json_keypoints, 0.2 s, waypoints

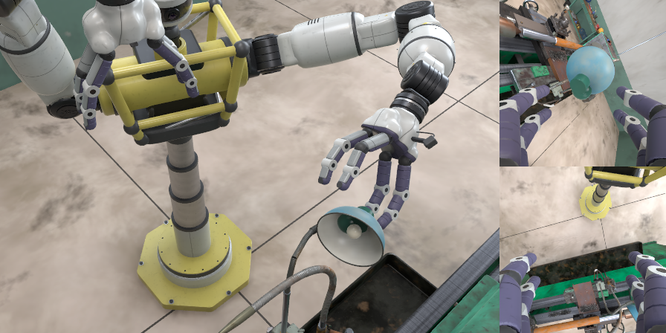R 549 -158 1533, 0 0 -100, -14 99 0, 202, tips 29 -117 235, 29 116 235, -29 116 235, -29 -116 235. L 828 262 1334, 51 -75 -43, -20 -59 78, 149, tips 29 88 235, 29 -87 234, -29 -87 234, -29 87 234. Camera 1453 -215 2230, -65 23 -73, 33 94 0
{"right": {"points": [549.2, -157.5, 1653.0, 564.6, -267.4, 1533.1, 533.9, -47.9, 1532.9], "thumb": [29.5, -116.6, 234.7], "index": [29.5, 116.4, 234.7], "middle": [-29.5, 116.4, 234.7], "ring": [-29.5, -116.4, 234.7]}, "left": {"points": [767.1, 351.9, 1385.1, 811.2, 212.7, 1400.1, 845.1, 312.0, 1267.3], "thumb": [29.5, 87.6, 234.6], "index": [29.5, -87.3, 234.4], "middle": [-29.5, -87.3, 234.4], "ring": [-29.5, 87.4, 234.4]}}

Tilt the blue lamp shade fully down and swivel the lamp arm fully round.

{"right": {"points": [549.0, -158.4, 1653.0, 564.4, -268.1, 1532.9, 533.8, -48.5, 1533.1]}, "left": {"points": [775.1, 343.7, 1374.4, 818.6, 205.2, 1396.3, 856.9, 299.3, 1260.9], "thumb": [29.5, 87.6, 234.5], "index": [29.5, -87.7, 234.4], "middle": [-29.5, -87.7, 234.4], "ring": [-29.5, 87.7, 234.4]}}
